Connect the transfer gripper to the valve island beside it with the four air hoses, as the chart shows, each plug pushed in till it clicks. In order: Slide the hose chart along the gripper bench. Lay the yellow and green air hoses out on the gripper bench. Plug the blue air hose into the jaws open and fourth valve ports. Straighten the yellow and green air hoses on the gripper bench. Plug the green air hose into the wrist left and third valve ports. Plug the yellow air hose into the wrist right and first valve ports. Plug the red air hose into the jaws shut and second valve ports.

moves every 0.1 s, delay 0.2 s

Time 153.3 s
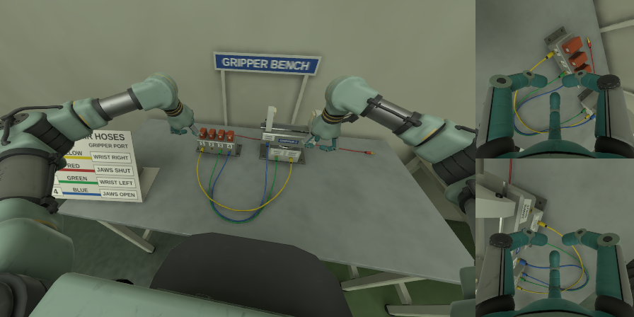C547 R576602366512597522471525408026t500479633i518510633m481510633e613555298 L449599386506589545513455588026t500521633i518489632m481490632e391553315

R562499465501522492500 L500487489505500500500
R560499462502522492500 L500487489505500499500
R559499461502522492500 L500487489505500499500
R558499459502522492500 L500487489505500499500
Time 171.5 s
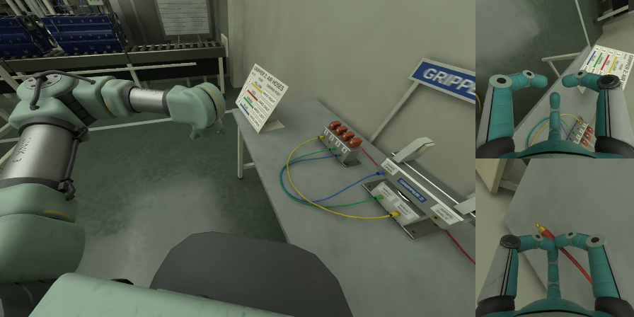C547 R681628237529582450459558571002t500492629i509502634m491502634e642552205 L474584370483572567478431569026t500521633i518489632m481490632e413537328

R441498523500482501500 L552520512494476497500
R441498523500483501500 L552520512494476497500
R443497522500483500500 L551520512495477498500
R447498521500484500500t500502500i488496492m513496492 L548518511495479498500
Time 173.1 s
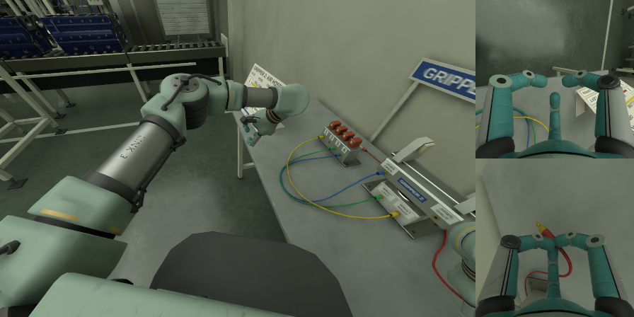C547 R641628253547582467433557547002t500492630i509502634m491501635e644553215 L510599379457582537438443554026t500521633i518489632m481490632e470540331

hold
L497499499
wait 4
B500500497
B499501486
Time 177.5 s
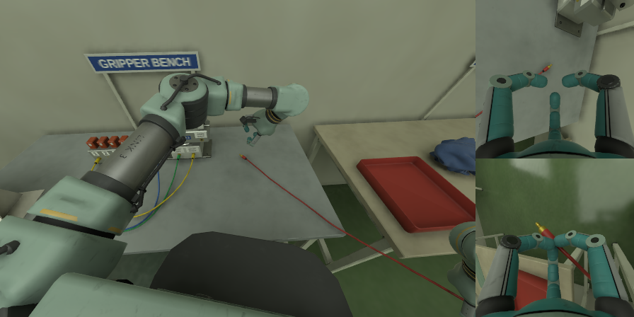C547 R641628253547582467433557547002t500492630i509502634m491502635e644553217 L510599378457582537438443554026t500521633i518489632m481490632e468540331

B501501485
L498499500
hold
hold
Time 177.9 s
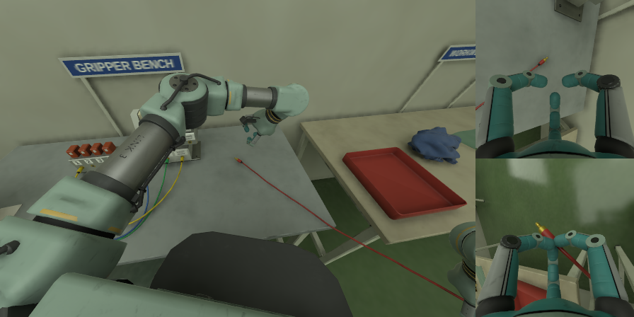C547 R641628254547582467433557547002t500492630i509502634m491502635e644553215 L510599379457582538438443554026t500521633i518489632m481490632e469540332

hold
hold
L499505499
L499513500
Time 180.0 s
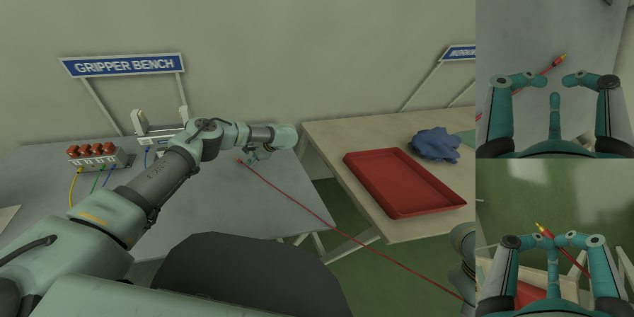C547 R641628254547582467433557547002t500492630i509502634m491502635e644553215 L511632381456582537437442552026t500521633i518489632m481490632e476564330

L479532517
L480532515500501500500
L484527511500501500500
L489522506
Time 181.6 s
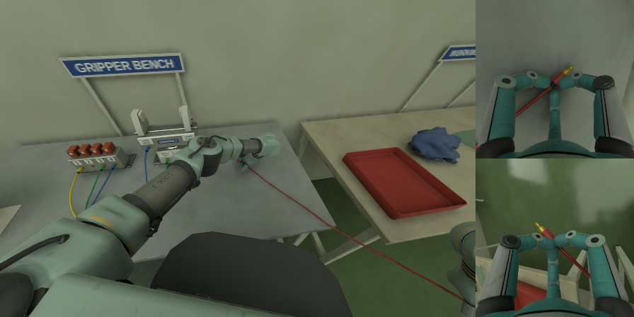C547 R641628254547582467433557547002t500492630i509502634m491502635e644553215 L503650389457582537438443553016t500516632i514492633m486492633e475577327

Li495503500m505503500
Li500500499m505503500
Lt500499500i498501499m501501499
Lt500495498i493503495m506503495
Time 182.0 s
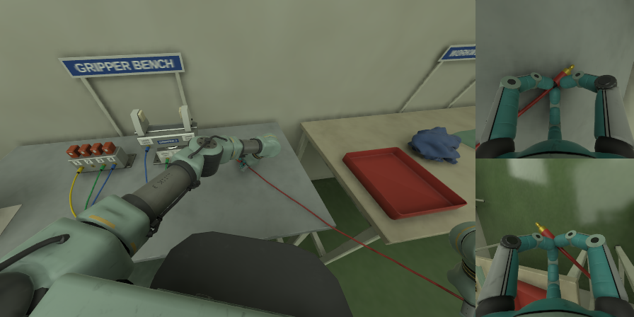C547 R641628254547582467433557547002t500492630i509502634m491502635e644553215 L503650389457582537438443553011t500518632i510495634m490495633e475577327

Li493503496
hold
Lm505502496
hold
L498501499
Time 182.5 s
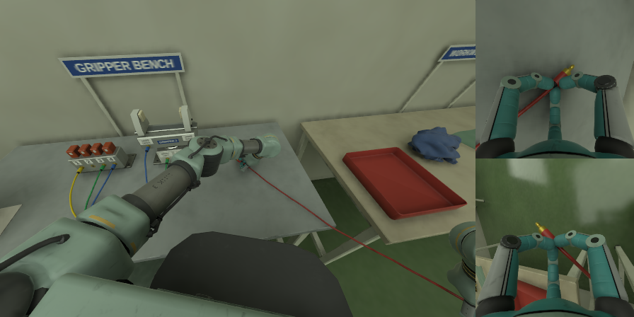C547 R641628254547582467433557547002t500492630i509502634m491502635e644553215 L503650389457582537438443553008t500516631i510495633m491496633e475577327

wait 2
L498500498
L498497498
L498492498
L498486499
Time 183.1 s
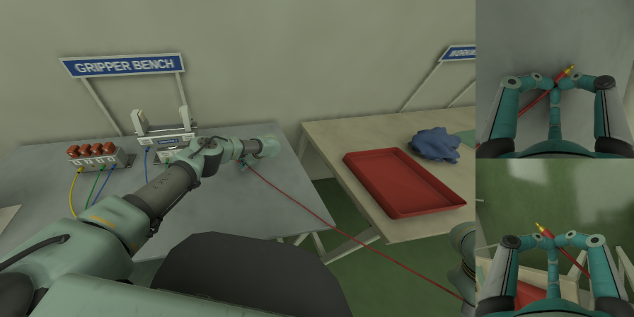C547 R641628254547582467433557547002t500492630i509502634m491502635e644553215 L503650389457582538438443553008t500515630i510495633m491496633e475577327

L498481499
L498481498i493503496m507502496
L498484498t500498500m507503496
Lt500498499i492503495m508503495
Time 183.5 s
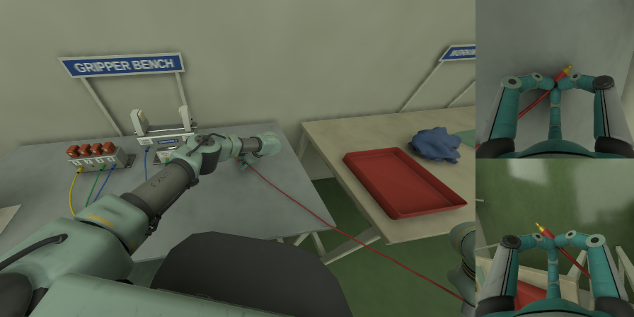C547 R641628253547582467433557547002t500492630i509502634m491502635e644553215 L503647388457582537438443553007t500514631i509496633m490496633e473575328

L499494499t500497499i491504494m509504494
Lt500496498i490504493m510504493
Lt500499501i492502496m508502496
Lt500499500i491502495m509502495
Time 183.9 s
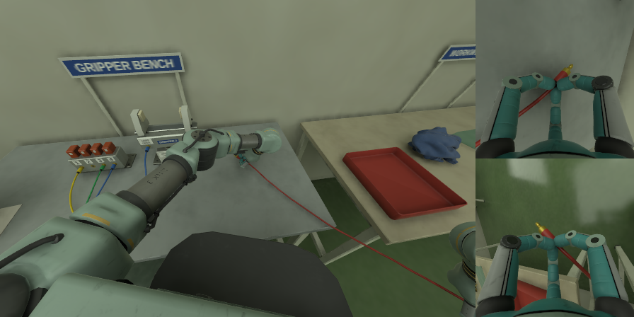C547 R641628253547582467433557547002t500492630i509502634m491502635e644553215 L503644388457582537437443553005t500512630i509497633m491497633e472573329

Lt500499500i490503494m510503494
Lt500498499i489503493m511503493
hold
hold
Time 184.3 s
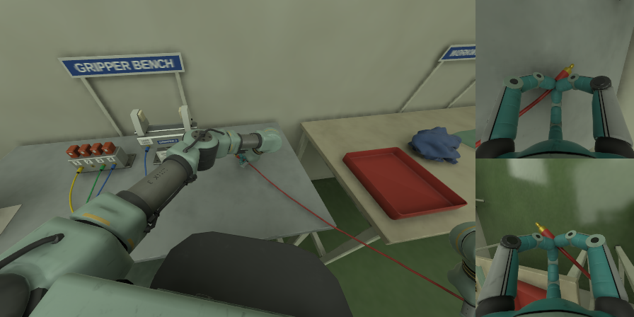C547 R641628253547582467433557547002t500492630i509502634m491502635e644553215 L503644388457582537437443553003t500510630i509498633m491498633e472573329

R497495503500498500500 L494493496
R494490508500497500500 L488486494500499500500
R490482516500494500500 L478473490e470477512
R486476523500491500500 L470463486500498500500e463468515
R483471529500489500500 L464454483500497500500t500498499i488504492m512503492
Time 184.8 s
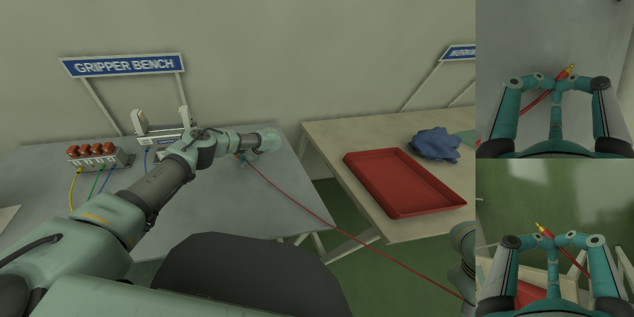C547 R640627254547582468432557546002t500492630i509502634m491502635e644553215 L501642388457582537438443553003t500510629i509498633m491498633e470572330

R481468532500488500500 L460450481t500497499i487504491m513504491
R481467534500487499500 L458448480499496500500t500496498i486505490m514505490
R481467535500487499500 L457449479499496500500i485505489m515505489
R480471537500486500500 L455454477499496500500t500496498
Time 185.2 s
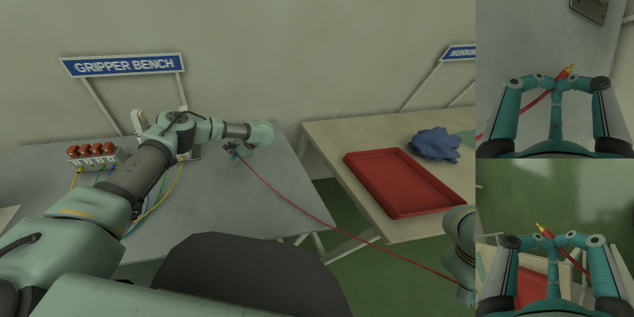C547 R636619263550582473428557539002t500492630i509502634m491502635e645554222 L492630383456582537436443552003t500509629i509498633m491498633e456560334

R478475540500485500500 L451460476499496500500
R476480544500483500500 L446469474499495500500
R474484547500482499500e493482555 L442476472499495500500e466480496
R473487549500481499500e490477556 L440482471500495500500e447478488
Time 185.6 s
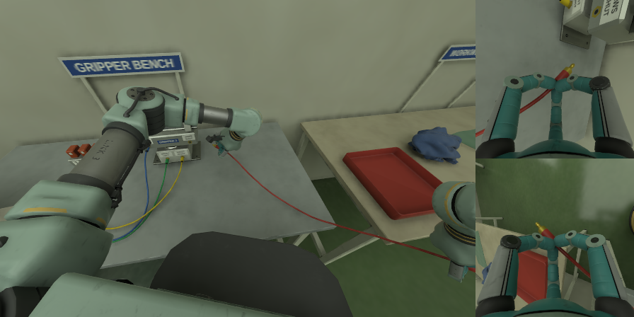C547 R630610275554582481423557528002t500492630i509502634m491502635e645554234 L478615376455582535434443549002t500509629i509498633m491498633e440546335

R472488550500481500500e487473555 L438484471500495500500e446481485
R472489550500481500500t500503499e485477551 L438485470500495500500e445483482
R473489550500481500500e484481548 L438484470499495500500
R473489550501480500500 L439484470499495500500
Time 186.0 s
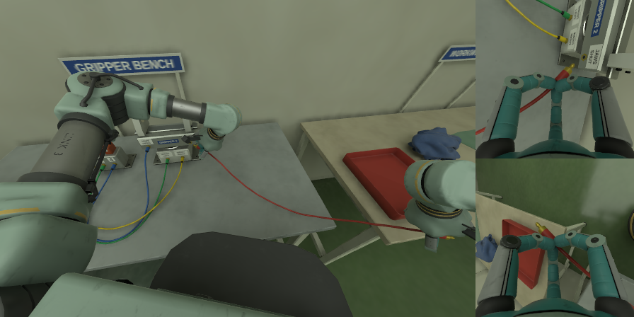C547 R622606291557582492419558511002t500492630i509502634m491502635e642548251 L460609368453582533432443546002t500509629i509498633m491498633e423538331

R473490550500480500500 L439485470499495500500
R473490548500481500500m514496490 L441486471500495501500
R475491545500482500500m513496491 L445487473500495501500t500499500i488504493m512503493
R480491537501486500500 L455488478
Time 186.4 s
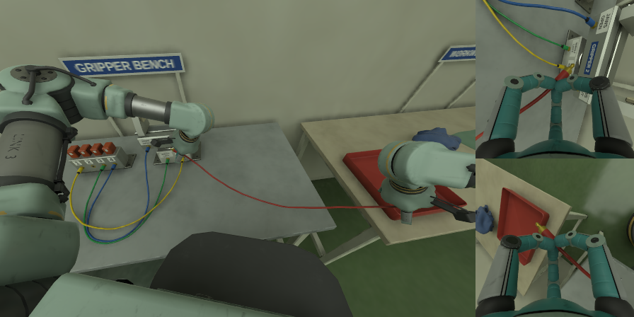C547 R614603307557582504419558494002t500492630i509502634m491502635e637544265 L441605358452582530430443543002t500509629i509498633m491498633e405534323

R485494527501489501500 L467491483499497500500
R491495515 L481494490t500498499i488504492
Lt500497499m513503492
hold
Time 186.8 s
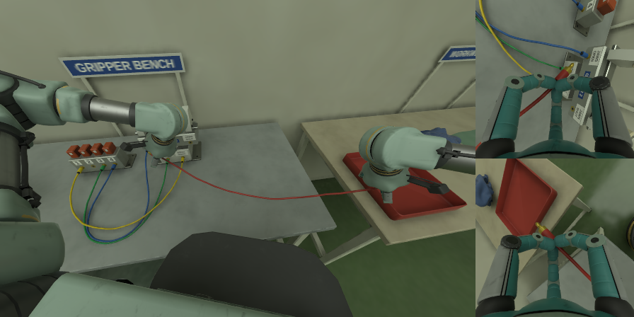C547 R607601321556582514421558480002t500492630i509502634m491502635e633544274 L426601350450582528428443540002t500509630i509498634m491499634e391532313

hold
Li487504491
hold
hold
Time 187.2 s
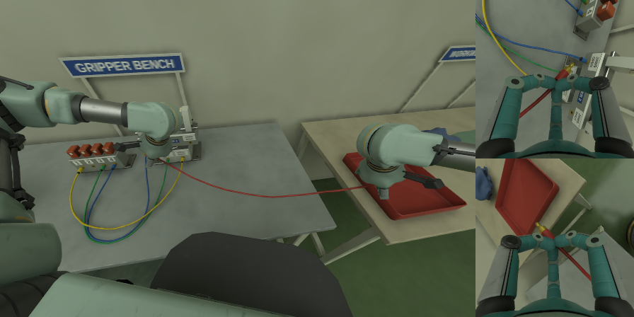C547 R606601323555582516421557478002t500492630i509502634m491502635e632545275 L423601349450582527428443539002t500509630i509498634m491499634e389532312

hold
R500499498 L501499499
hold
hold
hold
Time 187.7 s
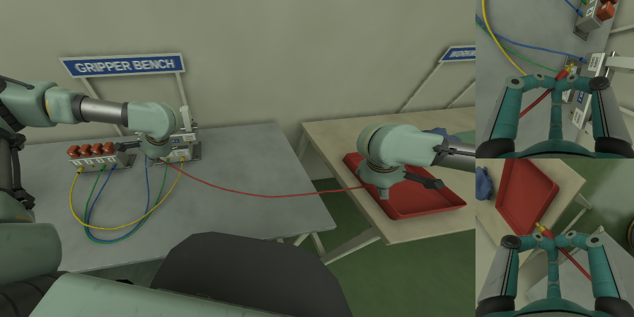C547 R606601323555582516421557478002t500492630i509502634m491502635e632545275 L424601350450582527428443539002t500509630i509498634m491499634e389532312

R500498499
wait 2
B500502501
B498510505
B496521511
B494533518
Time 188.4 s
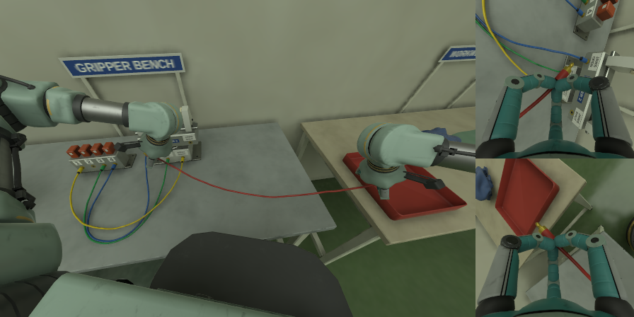C547 R606601323555582516421557478002t500492630i509502634m491502635e632545275 L424601350450582527428443539002t500509630i509498634m491499634e389532312

B492543524
B490552529
R496498498500500499500 B488559532
L500498498 B487565535
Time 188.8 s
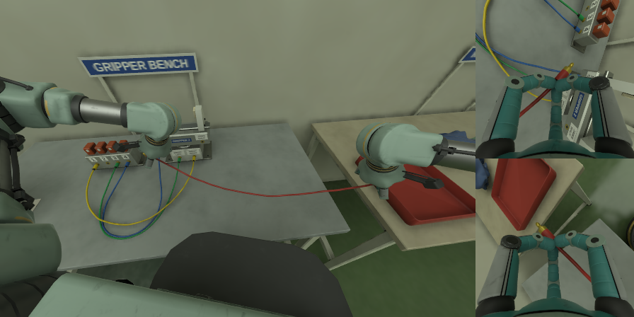C547 R605601323555582516421557478002t500492630i509502634m491502635e630544276 L422601349449582527428443539002t500509630i509498634m491499634e386532311

R501499497 B486568538
B486569539
B486569539
B487567537
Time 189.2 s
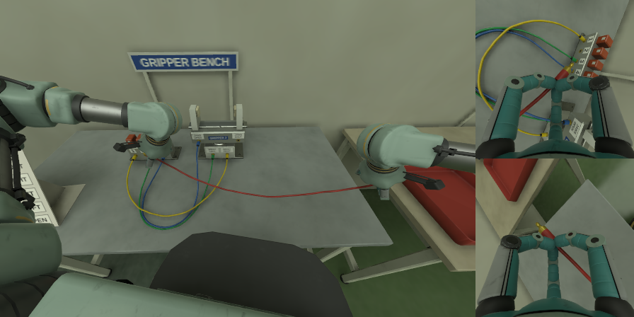C547 R606601322555582516421557478002t500492630i509502634m491502635e632544275 L424601349450582527428443539002t500509630i509498634m491499634e389531311

B487562534
B489555530
B491547526
B493538521
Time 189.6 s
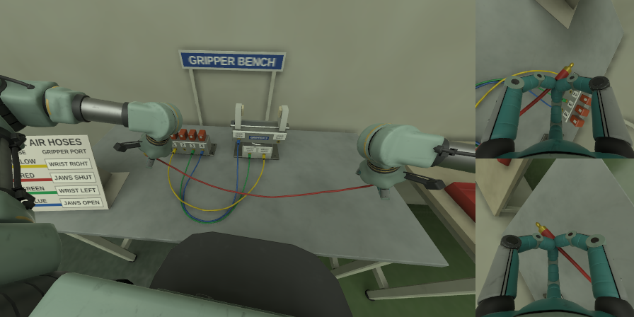C547 R606600322556582516421558478002t500492630i509502634m491502635e634544275 L424601349450582527427443539002t500509630i509498634m491499634e391531312

B495527515
B497516509
hold
hold
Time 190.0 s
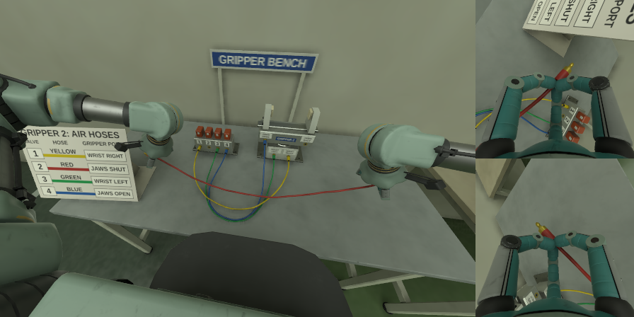C547 R607600322556582516421558478002t500492630i509502634m491502635e634545275 L425601350450582527427443539002t500509630i509498634m491499634e392531312

hold
hold
hold
hold
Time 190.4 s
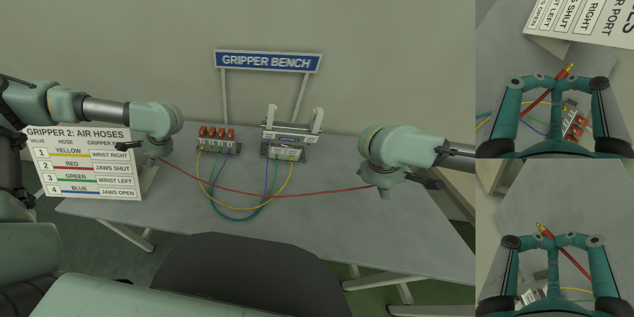C547 R606601322555582516421557478002t500492630i509502634m491502635e632545275 L424601350450582527428443539002t500509630i509498634m491499634e389531312

R498498499
hold
hold
R499499501500498501500 L503498501499503500500
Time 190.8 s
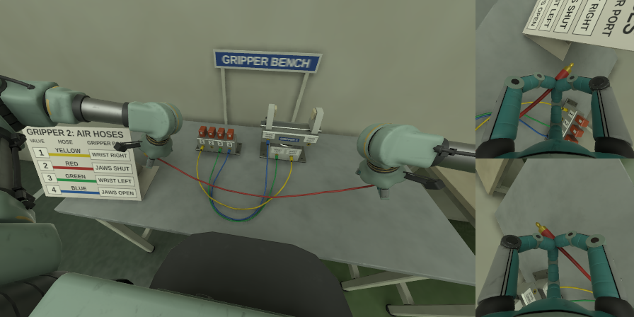C547 R606600322555582516421558478002t500492630i509502634m491502635e633544275 L424601349450582527428443539002t500509630i509498634m491499634e390532312

R497498504499494501500 L504498503499506499500
R493498509498489502500 L507499507497511498500
R490497513497485503500 L511498510496516498500
R486497517496481504500 L515497513495520498500
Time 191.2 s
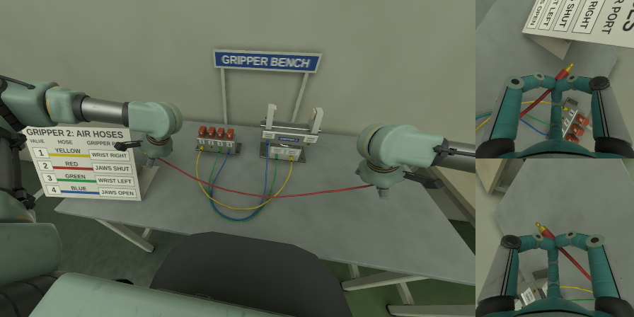C547 R606601323555582516421557476002t500492630i509502634m491502635e632545275 L424601350451583527429444541002t500509630i509498634m491499634e389532312

R484495520495479504500 L519494514495523497500
R481493522495478504500 L521492514495523497500
R478490522495478504500 L523489515495524497500
R476488522496478505500 L524488515495524497500
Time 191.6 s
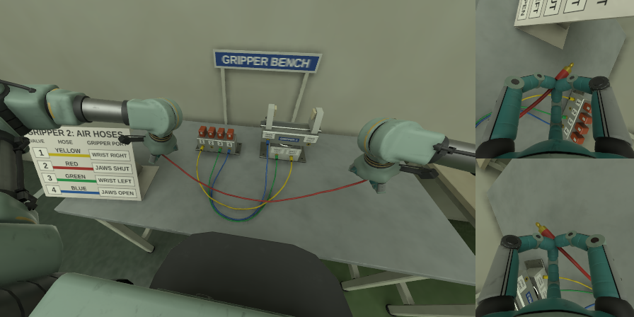C547 R602600328548585522425553459002t500492630i509502634m491502635e632549276 L429600354458585532437448557002t500509630i509498634m491499634e389535312

R475487522496477505500 L526487515494524497500
R476487523496477505500 L526487515494524497500
R476487523495477505500e489512516 L526486514494524496500
R476487523495478505500e486512518 L526487514495524496500
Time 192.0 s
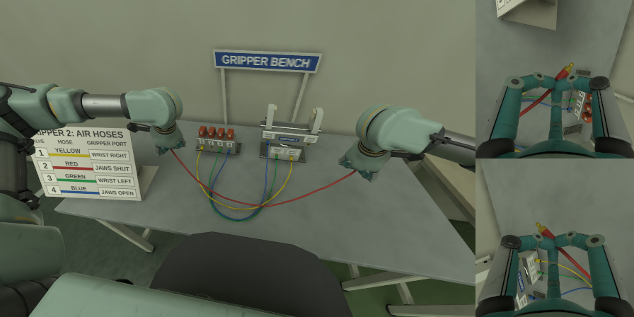C547 R594597336537588528435547439002t500492630i509502634m491502635e630551280 L437598359470588536453454575002t500509630i509498634m491499634e389537313

R476487523495478505500 L526487514495524496500
R475486523496478504500 L526486515495524497500
R476488523496478504500 L526487515494524497500
R476490522496478504500 L525489515494523497500
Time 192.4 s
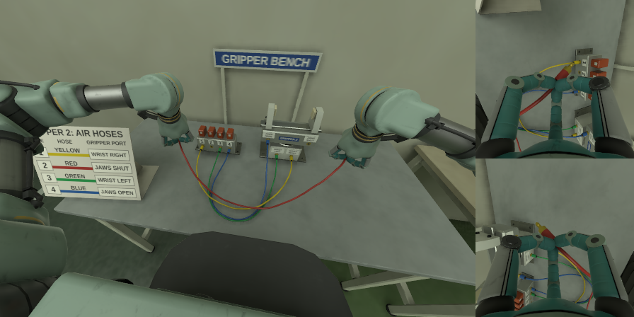C547 R586594344525592530451539422002t500492630i509502634m491502635e626554284 L445594364483592536473461588002t500509630i509498634m491499634e391539315

R477490522496479504500 L525491515495523497500
R481497521499481503500 L521502516498520497500
R485506520502485502500 L517516515501516498500
R492519518506489501500 L512535515506511498500
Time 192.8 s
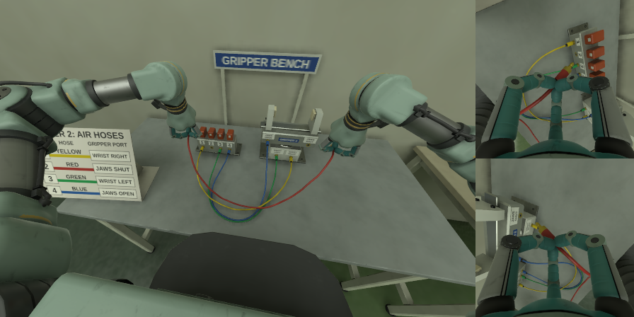C547 R578591351514594530469533411002t500492630i509502634m491502635e621558290 L454591370495594533495467594002t500509630i509498634m491499634e394541318

R497528517509493499500 L508550515509507498500
R501536516511496498500e493551495 L504561515512504498500m513504491
R502539515512498498500e492554492 L502566515513503498500t500496498i486505490m515505490
R502540515513498498500 L502568515513502498500t500495497i484506488m516505488
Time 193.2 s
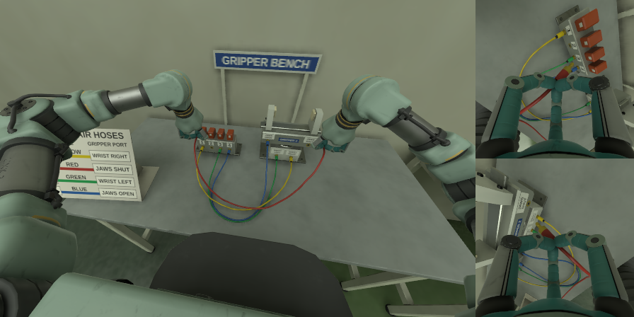C547 R574596358507593535482536409002t500492630i509502634m491502635e618566292 L459600375502593536509464593002t500509630i509498634m491499634e396550319

R502540515513498498500i486495490m514496490 L502567515513503498500
R502538515513498498500i487496491 L503565514513502497500m516506488
R503537513512498498500t500504498i486495490m515495489 L503562513512502498500t500495497
R502529510510498498500i485494488m516495488 L502551510510502498500
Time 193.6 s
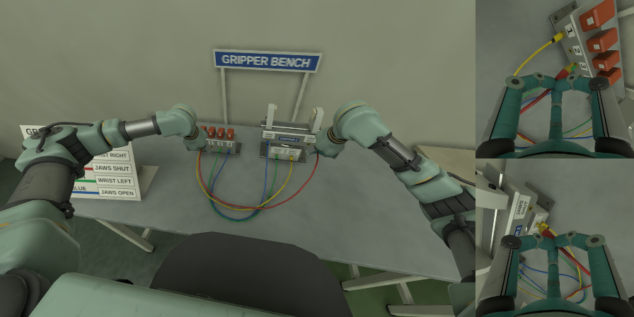C547 R575607364508588548485548414002t500492630i509502634m491502635e616581289 L460620381505588548511452587002t500509630i509498634m491499634e395565318

R502521507508499499500t500505497i484494488m517494487 L501537507508502499500
R501511504t500504498i485495489m515495489 L500521504505501499500
R500505501t500503499i487496491m513496491 Li485505489m515505489
Lt500497499i487504491m513504491
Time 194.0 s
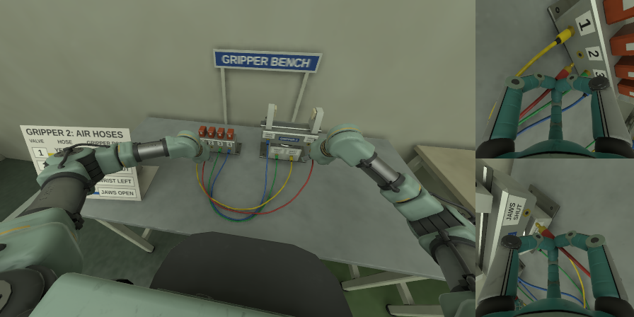C547 R576618368509581557488558419002t500492630i509502635m491502635e615592284 L460638385508582557512442581002t500509630i509498634m491499634e396578315

hold
Ri487495491
Lt500497498
R500499501 L501499500
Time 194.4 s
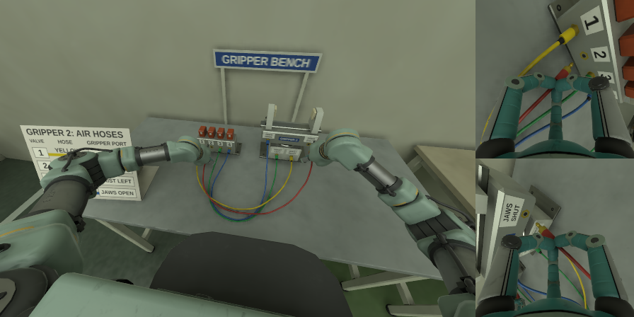C547 R576620369509580559488560421002t500492630i509502635m491502635e614593283 L460641386509580559512440579002t500509631i509498635m491499635e397580315

R501499505 L501499504500501500500
R501499510501499500500 L502499509501503500500
R502498514502499500500 L503499513501504500500
R502498516 L503499515502504500500
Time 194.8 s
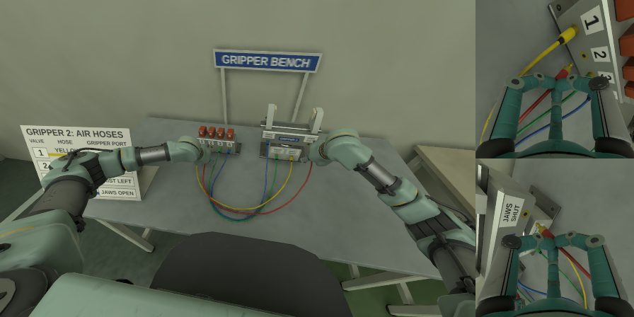C547 R576620370509580559488560421002t500492630i509502635m491502635e614593283 L461641387509580559512440579002t500509630i509498635m491499635e397580315

R502498514 L503498513
R501498511501500499500 L502498511501502500500
R501498508 L502498508
R501498507 L502498507
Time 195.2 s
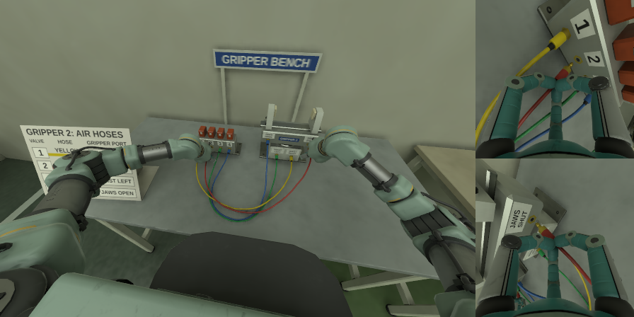C547 R576620374508579560489561421002t500492630i509502635m491502635e613593285 L462641391511580559515439578002t500509630i509498635m491499635e398580316

R502499508 L502498507
R501499508 L501498509i486505490m514504490
R501499508 L501498510t500496498i485506489m515505489
R501499507t500503498i486495490m514495490 L501498511t500495497i484507488m516507488
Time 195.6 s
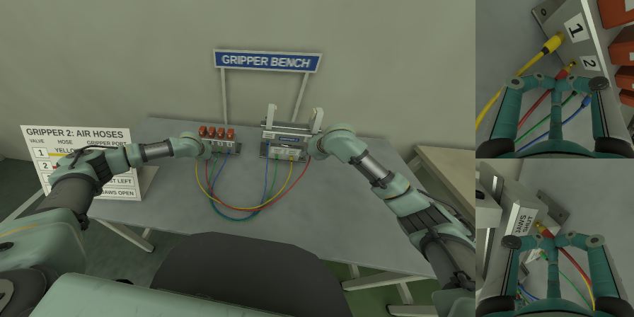C547 R577620378509579561489561422002t500492630i509502635m491502635e611593287 L462641394512580559516440578002t500509630i509498635m491498635e400580317

Rt500504498i485494489m516494489 Lm517507488
Rt500505497i484493488m517493487
Ri483493487
hold
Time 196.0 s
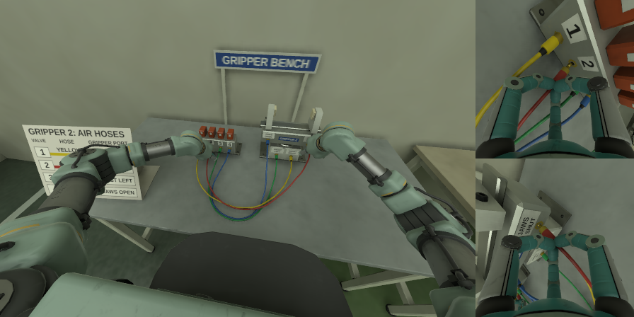C546 R577620380509579561489561422002t500493630i509503635m491502635e610593290 L463641396512580559516440578001t500507630i508496634m491496634e401580319

hold
L499498507
L499498505
L498498501
L498498497
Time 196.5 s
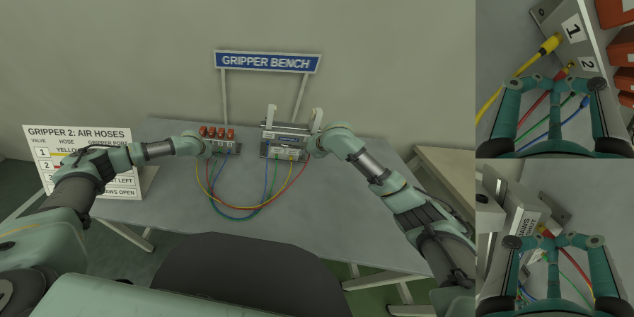C546 R577620381509579561489561422002t500493630i509503635m491502635e610593290 L463641396512580559516440578001t500506630i508495634m491495634e401580319

L498498493
L498499490i483509487
L498499490m517507487
L499499491
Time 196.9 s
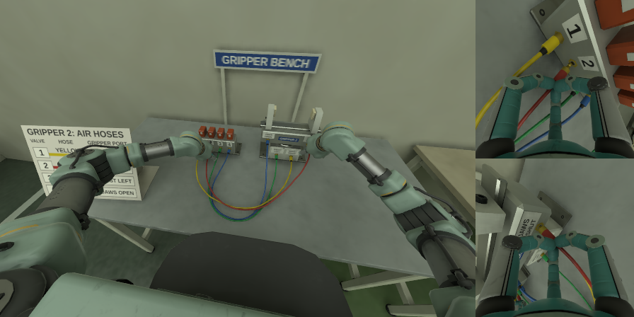C547 R577620380509579560489561422001t500493630i509503635m491503635e610593289 L462641394512580559516439578001t500507630i509497635m491497635e400580318

L499499494t500497499i487505491m514505491
hold
Lt500497498
Li486505490
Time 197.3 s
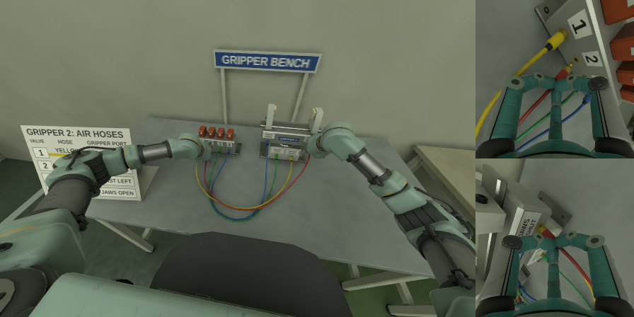C547 R577620380509579561489561422001t500493630i509503635m491502635e610593288 L462641391512579560516439578001t500508630i508498635m491498635e398580316

Lm514505490
hold
L500498501
L500498504
L501498507
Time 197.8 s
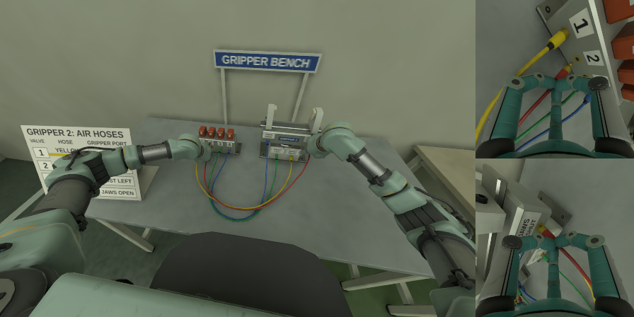C547 R577620380509579561489561422001t500493630i509503635m491502635e610593288 L462641391512579560516439578001t500508631i508498635m491498635e398580316

L501499508
L502499508
L502499509
L502498509
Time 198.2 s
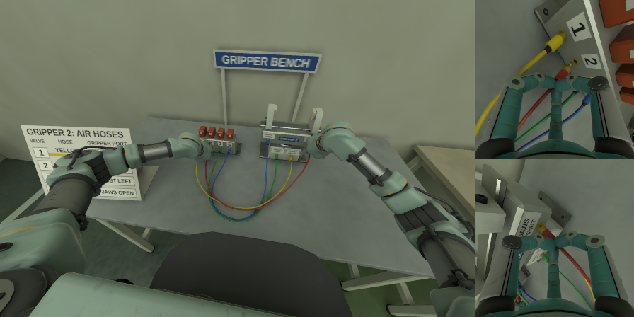C547 R577620380509579561489561422001t500493630i509503635m491502635e610593288 L462641393512579560516439578001t500508631i508498635m491498635e399580317

L501497511t500496497i485506489m515506489
R500499502 L501498511t500495497i484507488m516507488
L500498510t500495497i483508487m517508487
Li483509487
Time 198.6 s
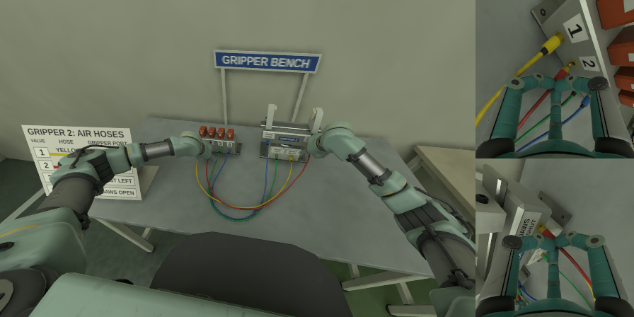C547 R577620380509579561489561422001t500493630i509503635m491502635e610593289 L462641395512580559516440578001t500508630i508497635m491497635e401580318

Lm518509487
hold
hold
L500498507
L500498505
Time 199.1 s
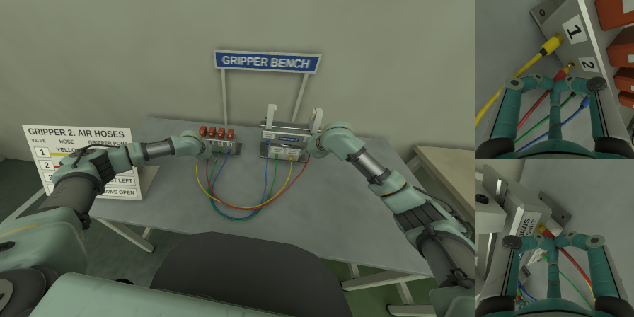C546 R577620381509579561489561422001t500493630i509503635m491502635e610593290 L462641396512580559516440578001t500506630i508495635m491496635e401580319

L499498501
L498498497
L498498494
L498499491
